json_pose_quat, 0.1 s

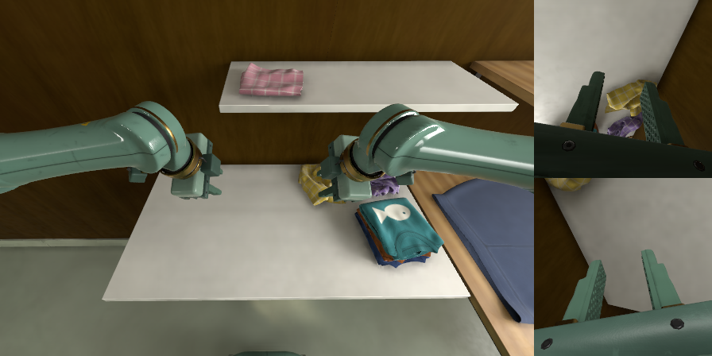R 447 -125 1026, 41 21 -89, -91 0 -42, 37. L 453 114 1026, 41 -20 -89, 91 0 42, 37. Base. Head 0 48. Camera 141 0 1383, 67 0 -74, 0 -100 0
{"right": {"position": [0.447, -0.125, 1.026], "rotation": [0.223, -0.704, 0.669, -0.081], "gripper": 0.037}, "left": {"position": [0.453, 0.114, 1.026], "rotation": [0.223, 0.702, 0.671, 0.082], "gripper": 0.037}, "base": [0.000, 0.000, 0.000], "head": [0.002, 0.836]}

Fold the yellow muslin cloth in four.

{"right": {"position": [0.448, -0.127, 1.021], "rotation": [0.221, -0.704, 0.670, -0.079]}, "left": {"position": [0.453, 0.115, 1.025], "rotation": [0.223, 0.703, 0.671, 0.082]}}
